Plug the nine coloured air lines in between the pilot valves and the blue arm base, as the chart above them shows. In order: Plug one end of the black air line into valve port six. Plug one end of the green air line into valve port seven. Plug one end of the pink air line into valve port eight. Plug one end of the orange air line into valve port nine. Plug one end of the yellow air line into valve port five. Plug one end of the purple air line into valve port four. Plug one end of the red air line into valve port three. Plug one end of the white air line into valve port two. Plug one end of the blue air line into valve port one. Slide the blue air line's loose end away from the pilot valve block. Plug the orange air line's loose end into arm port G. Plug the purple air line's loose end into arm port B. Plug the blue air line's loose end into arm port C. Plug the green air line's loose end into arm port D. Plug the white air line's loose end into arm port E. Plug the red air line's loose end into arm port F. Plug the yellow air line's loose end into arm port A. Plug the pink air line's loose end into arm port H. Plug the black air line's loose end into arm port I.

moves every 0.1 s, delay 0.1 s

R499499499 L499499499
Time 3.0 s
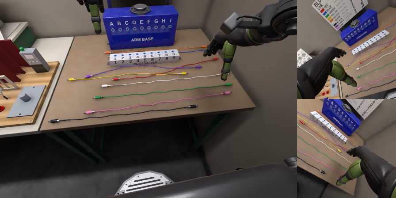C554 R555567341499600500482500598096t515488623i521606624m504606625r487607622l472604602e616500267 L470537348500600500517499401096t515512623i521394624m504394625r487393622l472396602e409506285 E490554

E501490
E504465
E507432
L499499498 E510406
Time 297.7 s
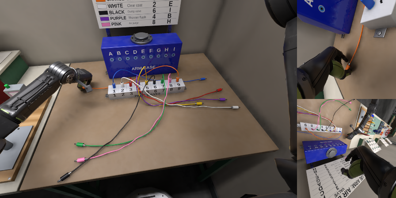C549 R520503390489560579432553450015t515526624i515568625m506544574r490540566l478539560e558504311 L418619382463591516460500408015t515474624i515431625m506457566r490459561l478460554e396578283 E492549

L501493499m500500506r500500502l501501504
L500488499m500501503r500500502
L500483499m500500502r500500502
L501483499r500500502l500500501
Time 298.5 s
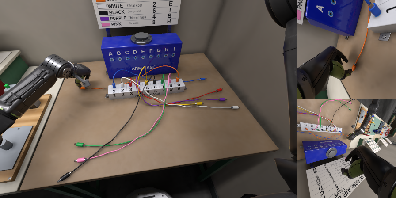C549 R520503390489560579432553450015t515526624i515568625m506544574r490540566l478539560e558504311 L419612382463591516460500408014t515474624i516433625m507457574r490460565l479461559e395575284 E492549

hold
L501498499e499492503
Le496485503
Le494479503
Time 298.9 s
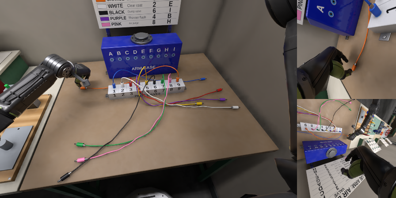C549 R520503390489560579432553450015t515526624i515568625m506544574r490540566l478539560e558505311 L419612382463591516460500408014t515474624i516433625m507457574r490460566l479461559e395574284 E492549

Le495479503
Le496480503
L500499499e497480503
Le498480503
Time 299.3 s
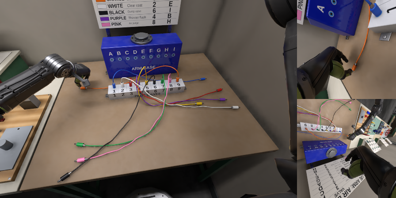C549 R520503390489560579431553450015t515526624i515568625m506544574r490540566l478539560e558504311 L419612382463591516460500408014t515474624i516433625m507457574r490460566l479461559e392565285 E492549

Le500481504
Le501484504
L500498499
hold
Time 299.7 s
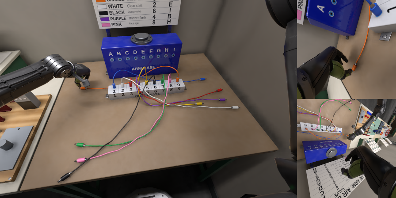C549 R520503390489560579432553450015t515526624i515568625m506544574r490540566l478539560e559505312 L419612382463591516460500408014t515474624i516433625m507457574r490460566l479461559e391557285 E492549

hold
hold
hold
L500496499499500498500
L500493499498500495500
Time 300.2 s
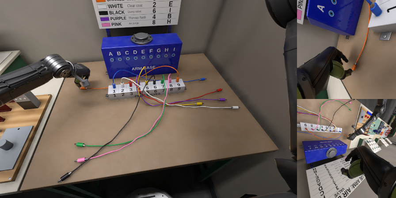C549 R520503390489560579432553450015t515526624i515568625m506544574r490540566l478539560e559505312 L419612382463592516460500408014t515474624i516433625m507457574r490460566l479461559e391557285 E492549

L499488500496500491500
L499487500495501489500
L499493500496501490500
L499502499497500493500
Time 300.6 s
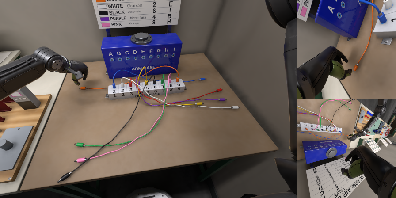C549 R520503390489560579432553450015t515526624i515568625m506544574r490540566l478539560e559505312 L418608382476596511460500409014t515474624i516433625m507457574r490460566l479461559e391556285 E492549

L500508499498500496500
L501509499
L501505499
hold
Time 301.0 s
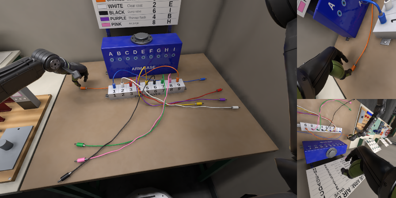C549 R520503390489560579432553450015t515526624i515568625m506544574r490540566l478539560e559505312 L418612382481598508459500409014t515474624i516433625m507457574r490460566l479461559e391558285 E492549

hold
L501499498500497500500
L501499499500494500500
L500498499500490500500
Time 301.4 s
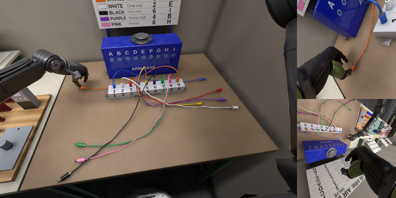C549 R520503390489560579432553450015t515526624i515568625m506544574r490540566l478539560e559505312 L418612382481598508462500407014t515474624i516433625m507457574r490460566l479461559e391558285 E492549

L501498499501487500500
L501498499501484500500
L501498498500483500500e505496505
L500499498500484500500
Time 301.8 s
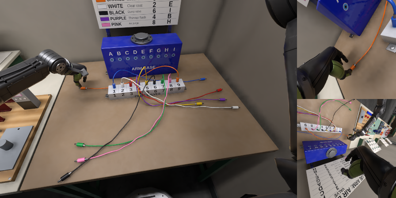C549 R520503390489560579432553450015t515526624i515568625m506544574r490540566l478539560e559505312 L418612382480598504482500402014t515474624i516433625m507457574r490460566l479461559e392557286 E492549

L500500498500487501500
L500501498500491501500
L500502498500494500500
L501501498
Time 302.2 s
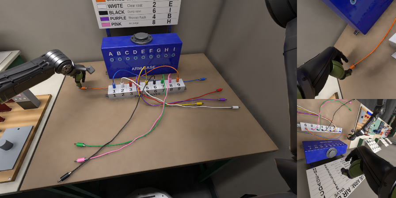C549 R520503390489560579432553450015t515526624i515568625m506544574r490540566l478539560e558505311 L418612381479598500499500400014t515474624i516433625m507457574r490460566l479461559e394556288 E492549

hold
hold
L501500499500500504500
L502502499500500509500
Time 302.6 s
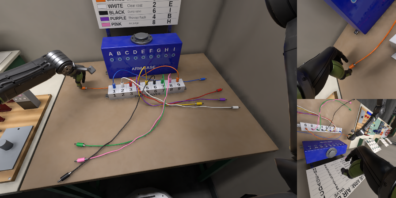C549 R520503390489560579432553450015t515526624i515568625m506544574r490540566l478539560e558505311 L418613381479598500500500400014t515474624i516433625m507457574r490460566l479461559e394557288 E492549

L504505499500499514500
L504506500500499517500
L504507500500499518500
L503507500500499518500
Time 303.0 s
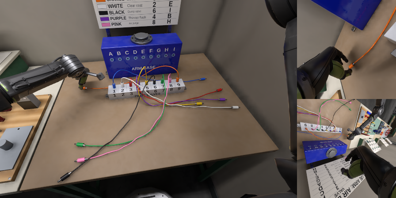C549 R520503390489560579432553450015t515526624i515568625m506544574r490540566l478539560e558505311 L418616381459591499501500400014t515474624i516433625m507457574r490460566l479461559e398557291 E492549

L503508499500499519500e521501515
L503509499500499519500
L503509499500500517500
L502510499500500514500
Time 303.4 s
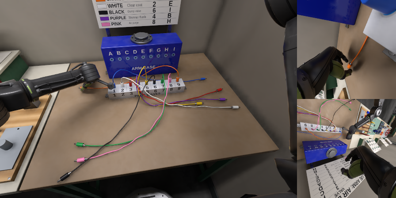C549 R520503390489560579431553450015t515526624i515568625m506544574r490540566l478539560e558504311 L418619381436577498503500400014t515474624i516433625m507457574r490460566l479461559e406558297 E492549

L501509499500500509500
L500507499
hold
L499506498i500499501
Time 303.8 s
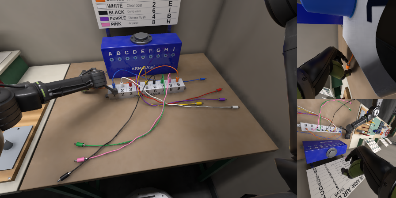C549 R520503390489560579431553450015t515526624i515568625m506544574r490540566l478539560e557504312 L418621382427569499503501400014t513474624i515434625m507457574r490460566l479461559e410560300 E492549

hold
Lt503499501
hold
L499503498i500498500
L498500498t504499500i500497500
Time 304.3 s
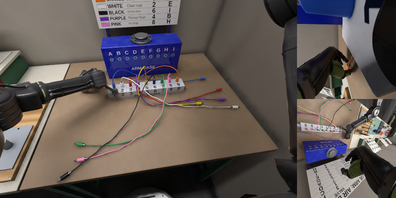C549 R520503391489560579431553450015t515526624i515568625m506544574r490540566l478539560e557504312 L418621382427569499503501400013t513474625i515434626m507457574r490460566l479461559e411560300 E492549

L498499498
Lt504500500
Lt504500500i500501500
hold
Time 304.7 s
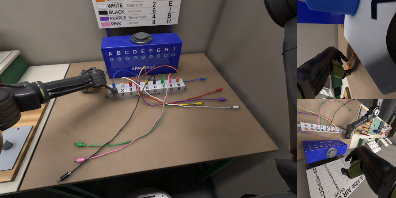C549 R520503390489560579432553450015t515526624i515568625m506544574r490540566l478539560e557504311 L418620382428569498503500400014t515473625i515431625m507457574r490460566l479461559e410560299 E492549

L500500499t501494500i500505500
Lt500495500i500505500
Lt500494500i500506500
Lt501494500i501506500
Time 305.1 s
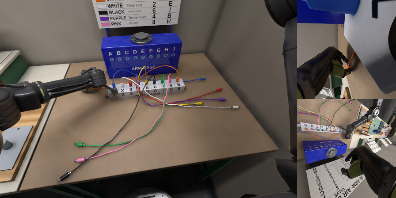C549 R520503390489560579432553450015t515526624i515568625m506544574r490540566l478539560e558504311 L418620382428569498503500400008t514470625i515436626m507457574r490460566l479461559e410560300 E492549

Lt501495500i501506500
Lt501495500i501507500
Li501507500
Lt501490497i502512496m500500499r500500499l500500499
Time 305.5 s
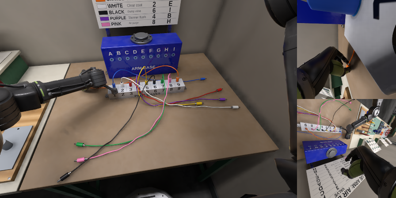C549 R520503390489560579432553450015t515526624i515568625m506544574r490540566l478539560e558504311 L418620382428569498503501400002t515465625i515440627m507457574r490460566l479461559e410560299 E492549

Lt502479491i504521490m500500497r500500497l501500498
Lt504471486i506529485l501500497
Li505528486m500500497r500500497
Lt504472488m500500497r500500497l501500497
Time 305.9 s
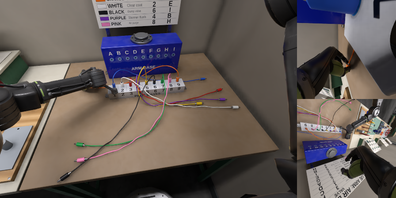C549 R520503390489560579432553450015t515526624i515568625m506544574r490540566l478539560e558504311 L418620382428569498503501400000t515463624i516441626m507457571r490460563l479461557e410560299 E492549

Lt503473488m500500497
Lm500500497r500500497l500500498
Lm500500497r499500497l500500498
L501499499
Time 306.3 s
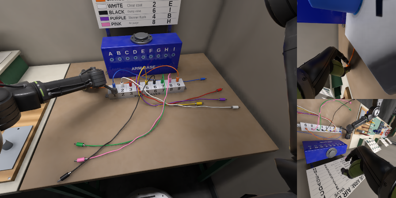C549 R520503390489560579431553450015t515526624i515568625m506544574r490540566l478539560e558504311 L418620382428569499503501400000t514463624i517441626m507456568r491460560l479461554e410560299 E492549

L501495501t505473488m500500497r500499497l500499498
L502487506
L502477510t504480493i502522491m500499497r500499498
L502471512t504488496i501514495r499499499l500499499
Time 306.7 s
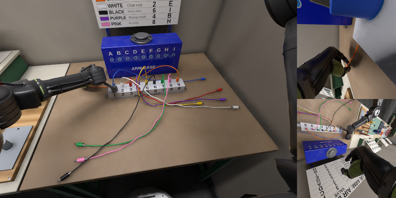C549 R520503390489560579432553450015t515526624i515568625m506544574r490540566l478539560e558504311 L419617384428569498503500400000t514463624i518441626m507456564r490459557l479460552e411559300 E492549

L501469513
L503469511500501500500t505488496i496514494m500499499r500498499l500499499e509485506
L505467508501502500500t505487496i499514495l500499499e505482503
L510463499502505499500
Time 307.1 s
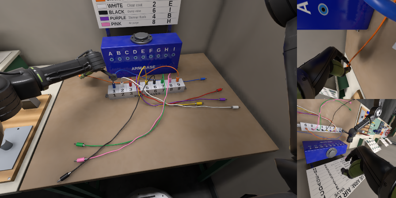C549 R520503390489560579432553450015t515526624i515568625m506544574r490540566l478539560e558504311 L419604389428569499502500400001t515465624i516441626m507455562r490458556l478459551e414553302 E492549

L516460487502508498500
L520458478503510497500
L523459475504512496500t501483494i503516494
L529466478504513496500t501480493i503519493
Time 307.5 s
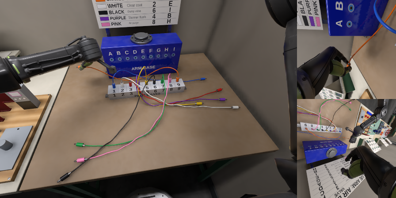C549 R520503390489560579432553450015t515526624i515568625m506544574r490540566l478539560e558504311 L427588384431572511489505401001t517464624i516441626m507455562r490457556l478458550e407545298 E492549

L537477484504515496500t501478492i504522491e493488494
L543488491505517496500t502476490i505524489
L546495495505517496500t502474488i505527487
L548499496505518495500t502476490i505525489
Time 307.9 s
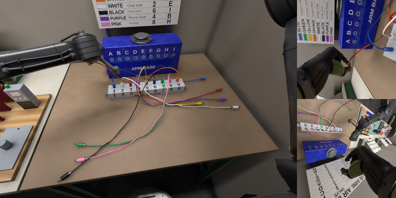C549 R520503390489560579431553450015t515526624i515568625m506544574r490540566l478539560e558504311 L443579379440574531467513407001t517464624i516441626m507455562r490457556l478458550e403540295 E492549

L549500497505518495500t501478491i504523490
L549499497506518495500t501482493i504519492e508506506
L549499497506518495500t500484494i502517493e509504506
L548500497505518495500t501486495i499516494
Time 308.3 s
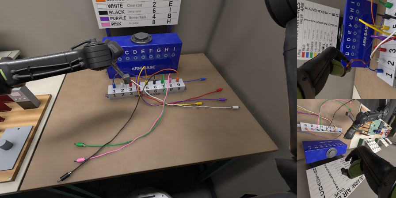C549 R520503390489560579432553450015t515526624i515568625m506544574r490540566l478539560e558505311 L465579379456574551445523420001t515464624i519442626m507455562r490457556l478458550e405543297 E492549

L548501497505518495500t503487496i499514495
L548499498506518495500
L548499498506519495500t504484495i503517494
L547499498506519495500t503480493i503519493e514509508
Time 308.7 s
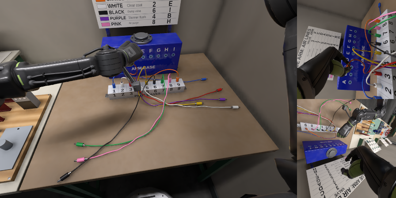C549 R520503390489560579431553450015t515526624i515568625m506544574r490540566l478539560e558504311 L486579379477572566428533439001t515465624i516441626m507455562r490457556l478458550e409546300 E492549

L547500498506518495500t503478491i504522491
L544503503506518495500t504475490i505524489
L539509509505518495500t504473488i505527487
L531515518505518496500t504472487i505528486
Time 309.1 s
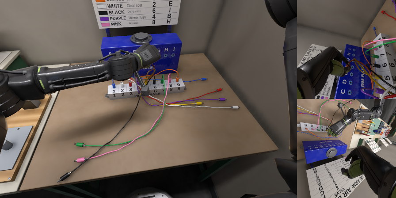C549 R520503390489560579432553450015t515526624i515568625m506544574r490540566l478539560e558505311 L507580381501566575417543463001t515464624i516442626m507455562r490457556l478458550e416551303 E492549

L524520526506517496500
L515522530505514496500
L507518529503509497500
L502511522502505498500
